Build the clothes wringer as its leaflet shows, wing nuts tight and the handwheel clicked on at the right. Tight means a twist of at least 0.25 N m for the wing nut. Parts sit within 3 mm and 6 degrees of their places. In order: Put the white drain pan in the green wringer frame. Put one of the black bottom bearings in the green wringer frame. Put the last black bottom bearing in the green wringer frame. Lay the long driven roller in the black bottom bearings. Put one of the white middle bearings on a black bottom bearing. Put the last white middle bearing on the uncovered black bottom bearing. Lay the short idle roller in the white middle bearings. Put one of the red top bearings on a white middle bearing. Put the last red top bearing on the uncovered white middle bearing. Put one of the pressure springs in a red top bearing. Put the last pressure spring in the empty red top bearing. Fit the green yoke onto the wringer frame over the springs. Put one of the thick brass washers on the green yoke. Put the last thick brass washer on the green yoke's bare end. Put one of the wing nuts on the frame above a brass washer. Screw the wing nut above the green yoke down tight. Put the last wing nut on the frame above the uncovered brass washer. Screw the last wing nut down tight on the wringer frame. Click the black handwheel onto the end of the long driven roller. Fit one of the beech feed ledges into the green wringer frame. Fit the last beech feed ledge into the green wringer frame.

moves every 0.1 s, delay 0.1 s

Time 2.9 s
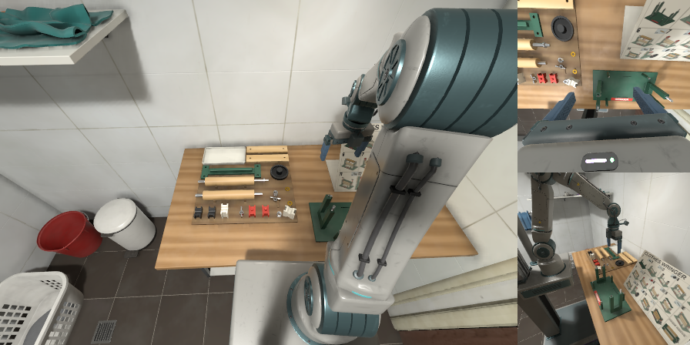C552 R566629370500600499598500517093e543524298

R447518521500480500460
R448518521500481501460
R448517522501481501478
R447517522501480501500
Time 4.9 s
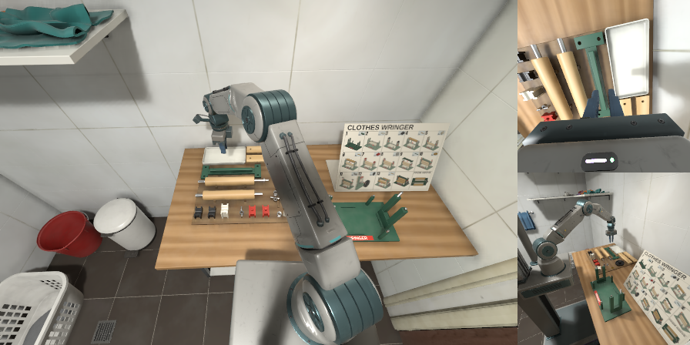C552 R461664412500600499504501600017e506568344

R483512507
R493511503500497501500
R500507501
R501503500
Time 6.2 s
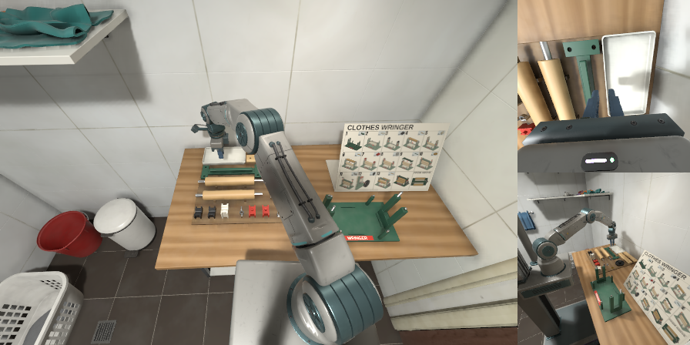C552 R459679417500600500496500600017e502583350

R503526502
R501524501
R500518501
R500513500
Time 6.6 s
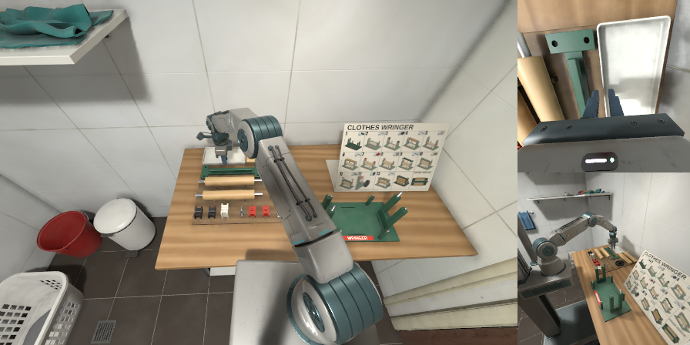C552 R461690418501600500497500600017e502590352

R500506500
hold
hold
R500500500500500500483
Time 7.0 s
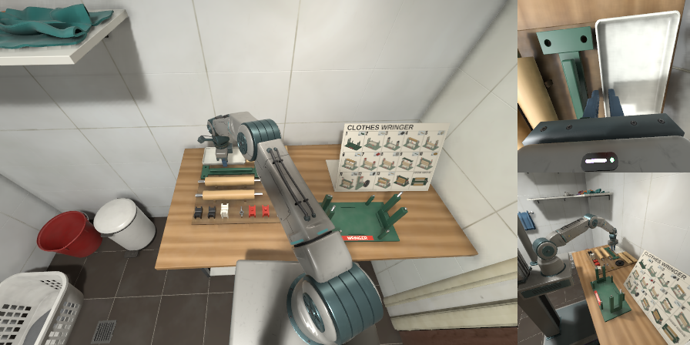C552 R461693418500600500497500600017e501592352

hold
hold
hold
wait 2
R500489499
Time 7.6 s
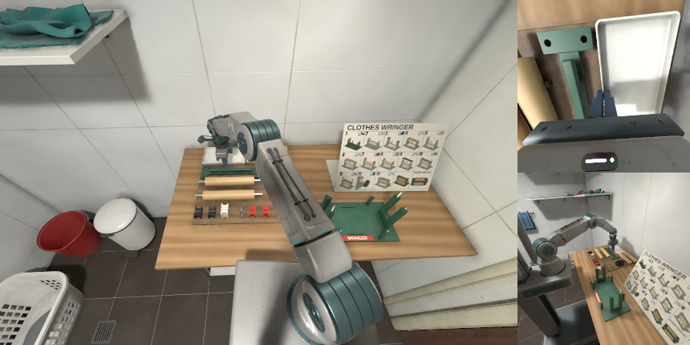C552 R461693418500600500497500600002e501592352

R501477499
R507468496501505500500
R514468491500511500500
R521473487500516500500e509460488
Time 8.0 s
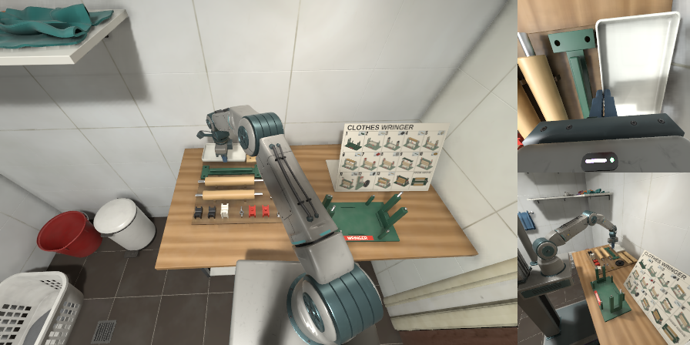C552 R462685417501600501501499600002e502586351

R525479484500519500500e509462487
R526483482500520501500e510464486
R526484482500520501500
R526483483500520500500
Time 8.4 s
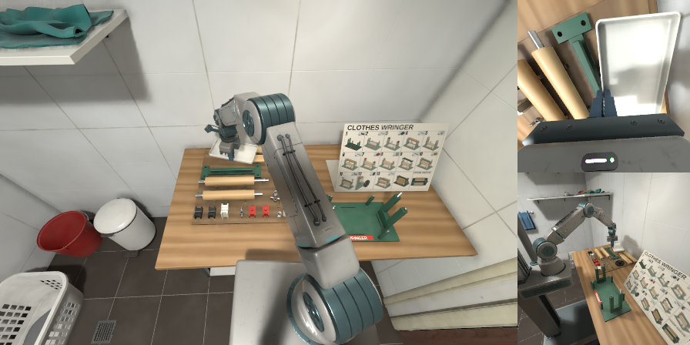C552 R472677411500600501527500596002e506571346

R526483483500520499500
R526483483500520500500
R526484482500520500500
R526484482499521500500
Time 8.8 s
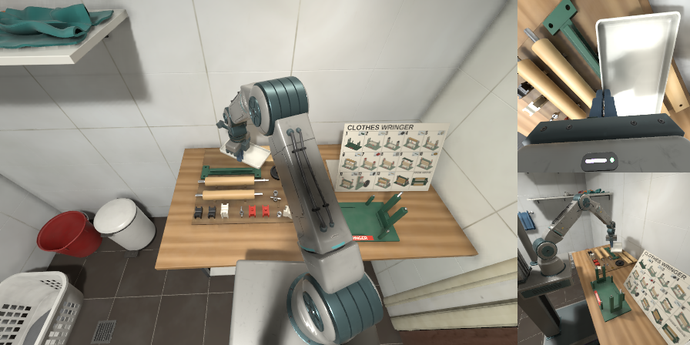C552 R482670404500600501553499585002e510559340

R526484483499520500500
R527483483500520500500
R527483483500520500500
R526483482500521500500
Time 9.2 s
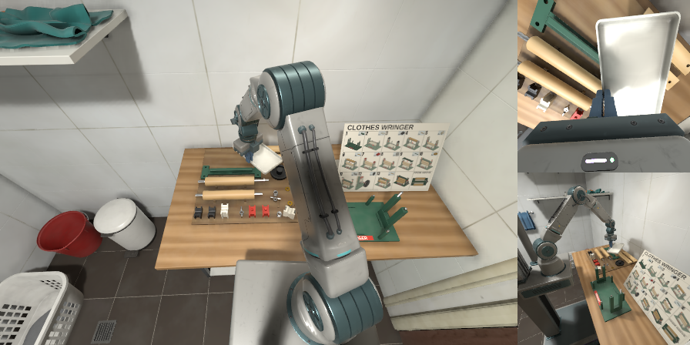C552 R493664397500600500575500567002e514549333

R526484483500520500500
R526484483500520500500
R526484483500520500500
R526484483500520500500
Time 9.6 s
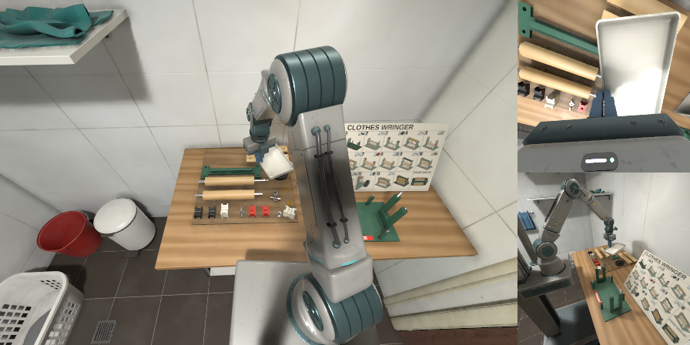C552 R503657390500600501590500543002e518541326

R527484483500520500500
R527484483499520500500
R527484483499520500500
R527486484500521499500
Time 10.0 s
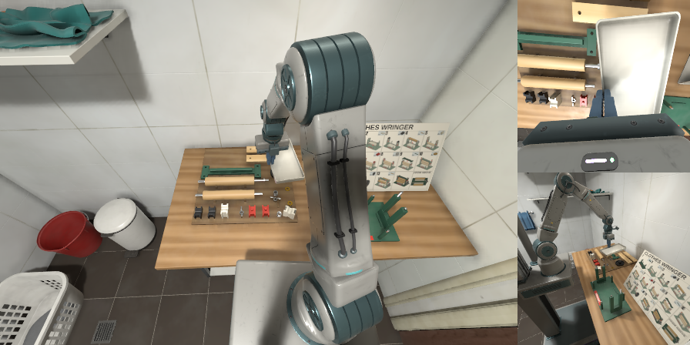C552 R513651383500600500599500516002e522535318

R528488484500521499500
R529490486500520500500
R531492488500520500500
R532494490500520500500
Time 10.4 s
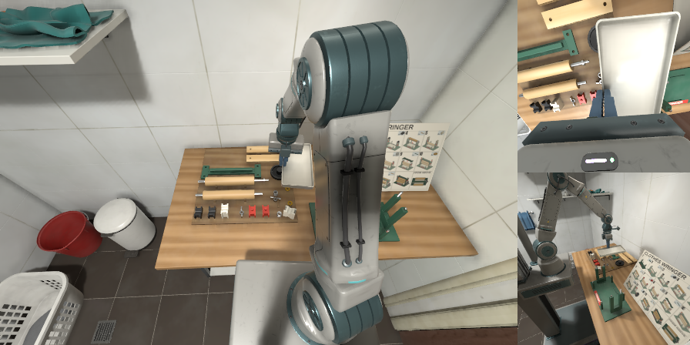C552 R525646377500600501599500487002e526530311

R533497490499520500500
R534498491499520500500
R535498491500520500500
R534498492500520499500
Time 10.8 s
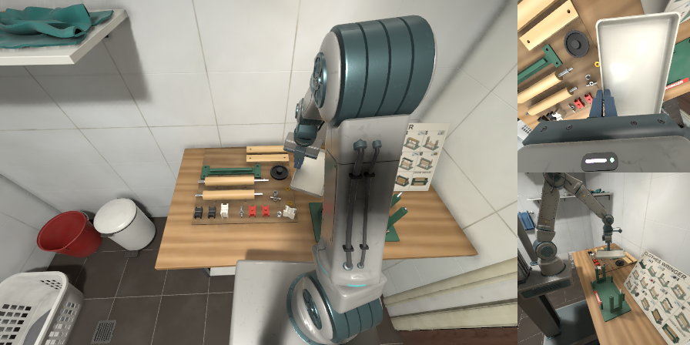C552 R538645373500600500592500460002e530528308

R534498491500521499500
R534499492500521499500
R535498492500520500500
R535499491500520500500
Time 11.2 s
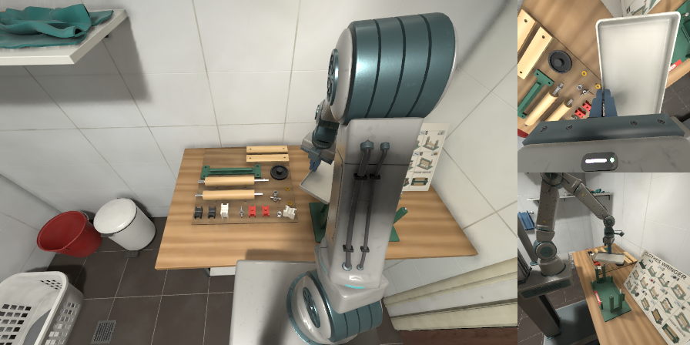C552 R552645370500600500577500436002e533527306

R534499491500520500500
R534499491500520500500
R534498492499520500500
R534498492499520499500
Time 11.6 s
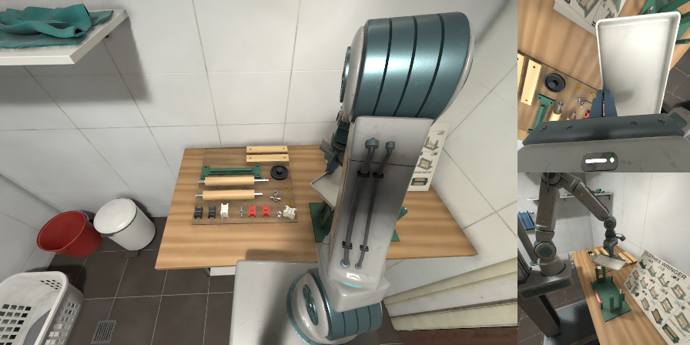C552 R565644366500600500556500417002e536527307

R534498492500521499500
R534498491500520500500
R534499491500520500500
R533499492500519500500e505504508
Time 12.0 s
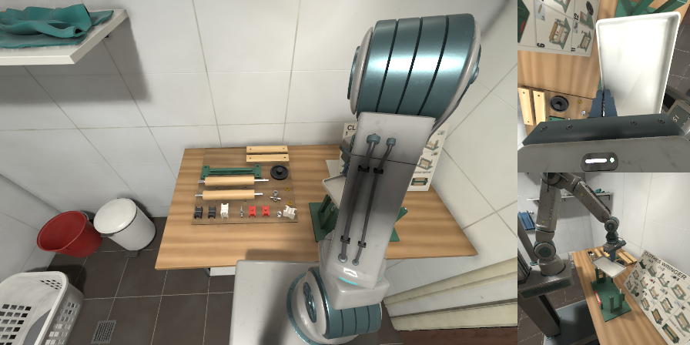C552 R579644363500600500530500405002e540527308

R530499493500518499500
R525498493500515500500
R520499494500512500500
R514501496500508500500
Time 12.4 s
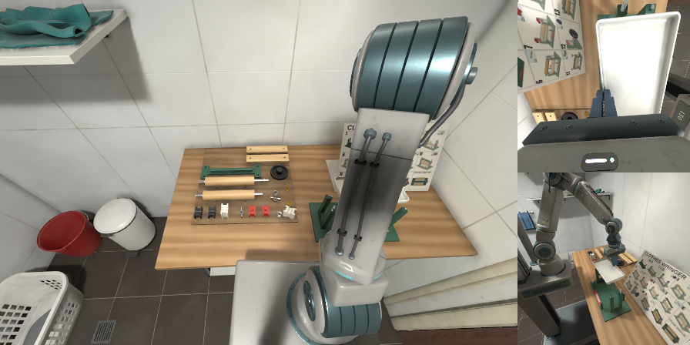C552 R590643360500600500507500400002e542529311

R508503499500505499500
hold
hold
R500500499
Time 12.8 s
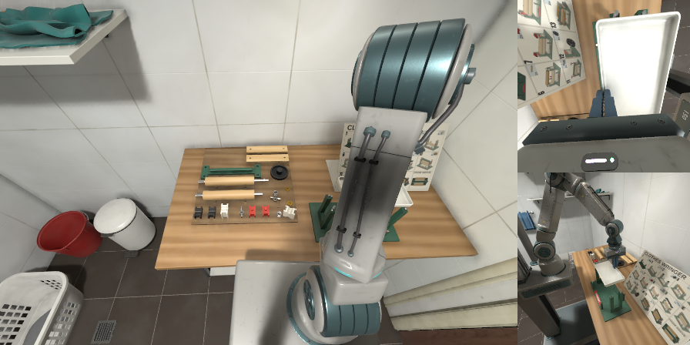C552 R593644360501600500501500400002e543530312

R500500499499500501500
hold
hold
hold
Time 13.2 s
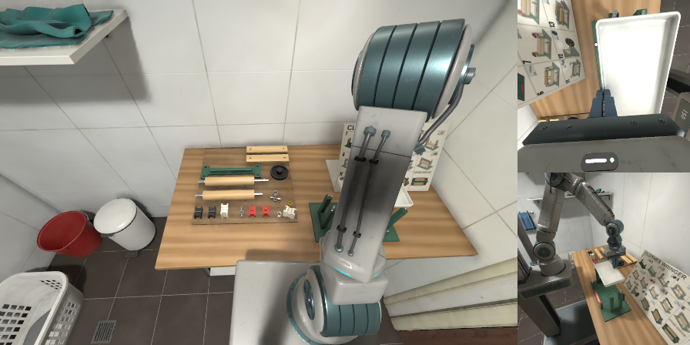C552 R593644359500600500501500400002e543530313

R499510497
R500522495
R500537495
R500547498
R500554499
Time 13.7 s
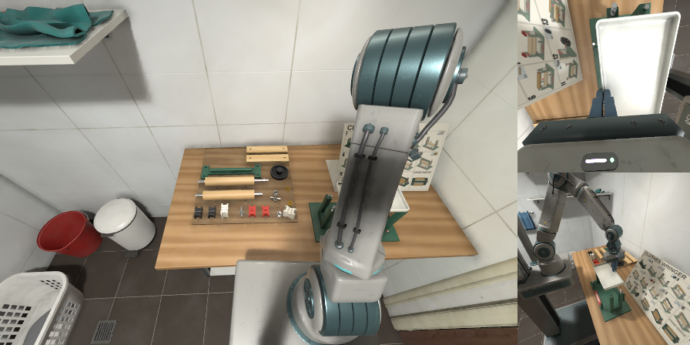C552 R593652358500600500501500400002e545532317

R500556499499500499500
R500554499
R500549500
R501541500
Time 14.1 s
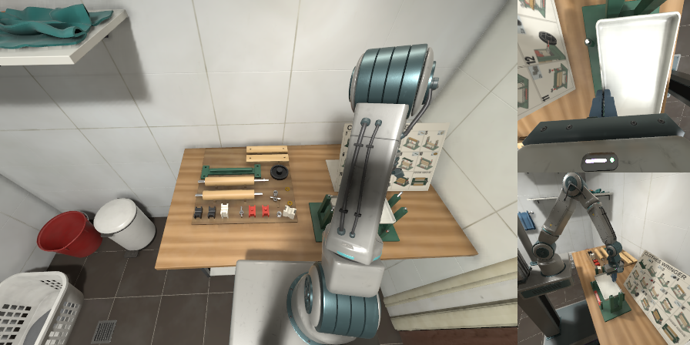C552 R593674358500600499501499400002e551543330

R501532499
R500522499
R500514500
R500507500
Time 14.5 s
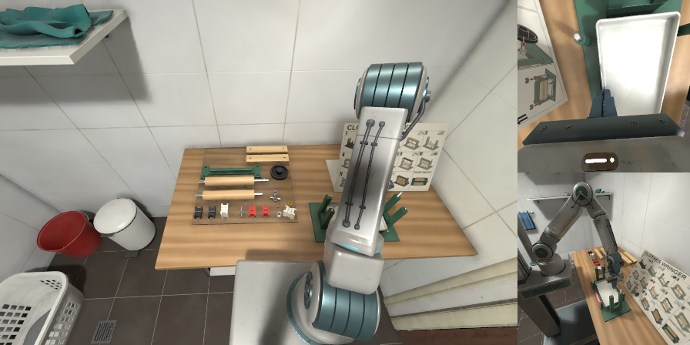C552 R593688357501600499501499400002e558551337

hold
hold
hold
hold
R499503499500499501500
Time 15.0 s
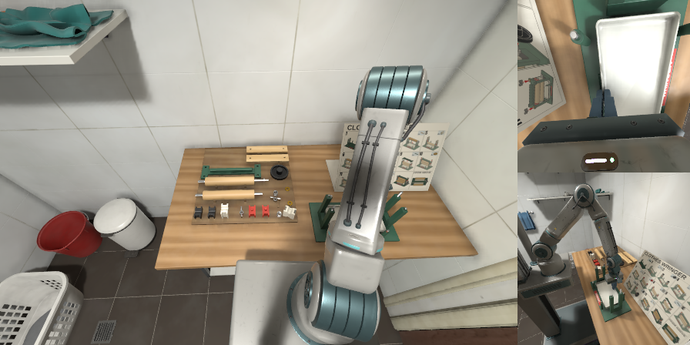C552 R593690358501600499501499400002e560552337

R498506499
R499508499
R499507500
hold
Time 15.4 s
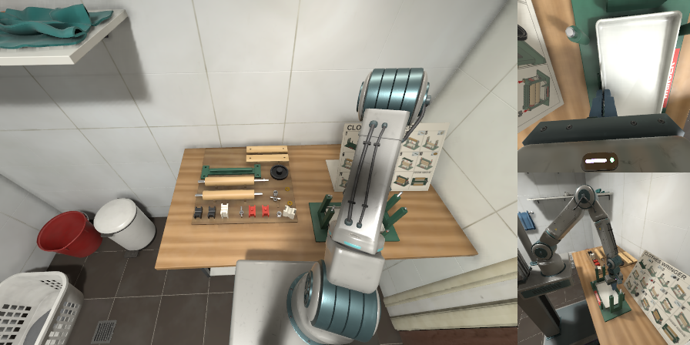C552 R593692357500600498502498400002e561553338

R500502500
hold
hold
R500494500
R500488500
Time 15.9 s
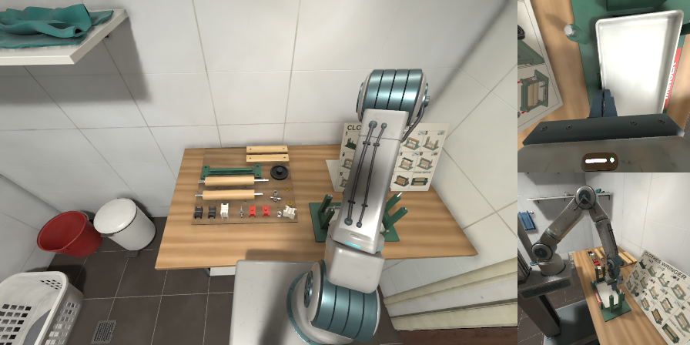C552 R593693357500600498502498400002e561554339

R500485500
R500487500
hold
hold
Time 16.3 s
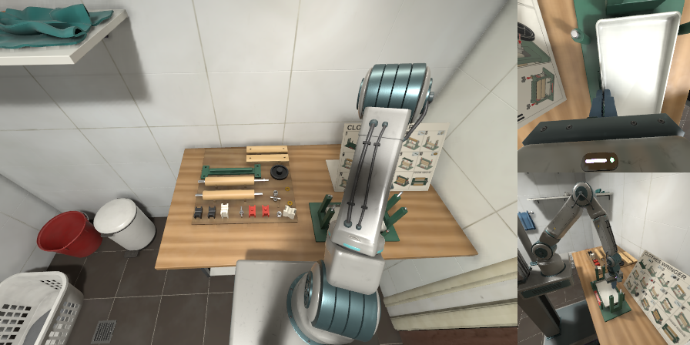C552 R593688357500600499502499400002e559551336

hold
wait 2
R500505500
R500510501
R500511501
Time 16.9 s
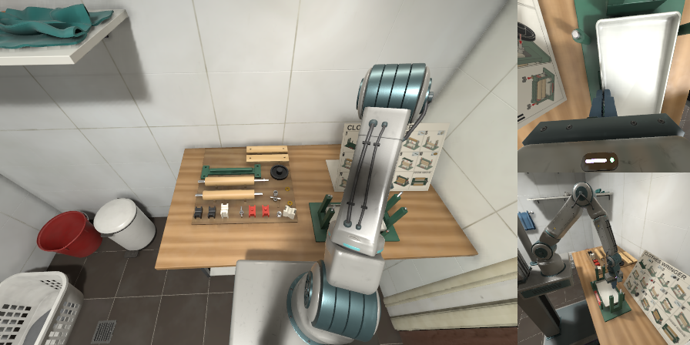C552 R593689357500600499502499400002e559551336

R501509500
R500507499
R500506500
hold
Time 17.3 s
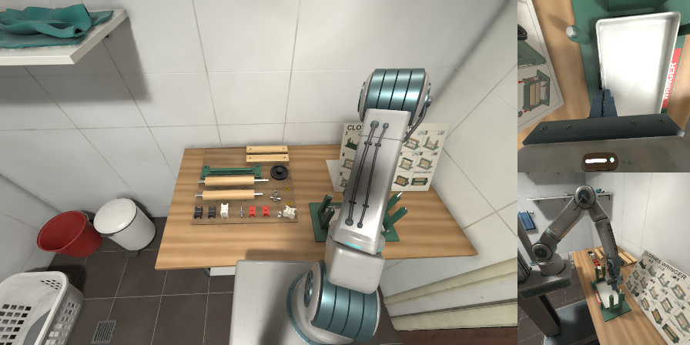C552 R593692358500600499502499400002e561553338

hold
R500501500500500500512
hold
hold
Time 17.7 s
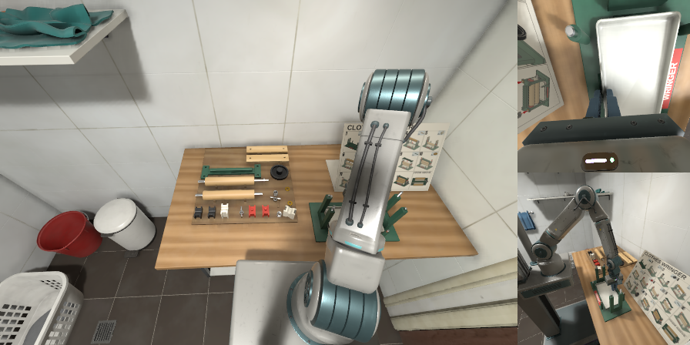C552 R593693358500600499502499400014e562554338

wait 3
R500489500
R500476500
R500460500
R500451500
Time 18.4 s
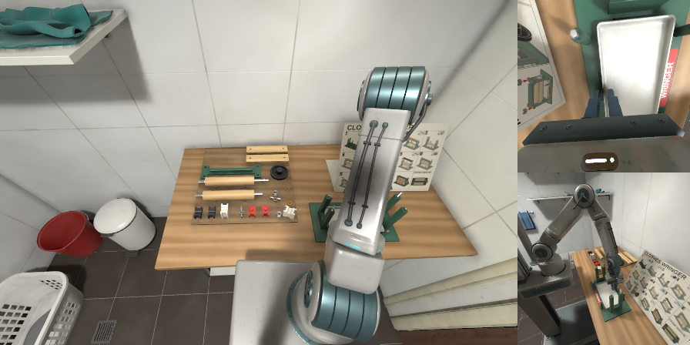C552 R593689358500600499502499400014e559551336

R500444500
R500442500500500500500
R500441500
R498443500
